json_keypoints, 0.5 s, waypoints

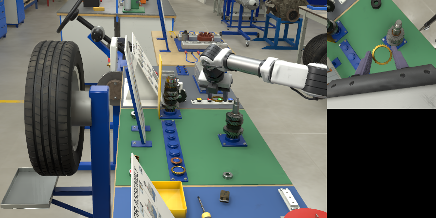R 700 -136 208, -26 -51 -82, -90 45 0, 48. Base. Camera 1024 1284 748, -8 -92 -38, -100 7 4
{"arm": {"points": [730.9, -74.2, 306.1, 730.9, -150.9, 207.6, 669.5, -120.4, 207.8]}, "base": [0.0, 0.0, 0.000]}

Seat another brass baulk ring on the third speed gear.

{"arm": {"points": [654.7, -115.3, 311.1, 644.9, -189.4, 212.7, 594.2, -160.3, 213.2]}}
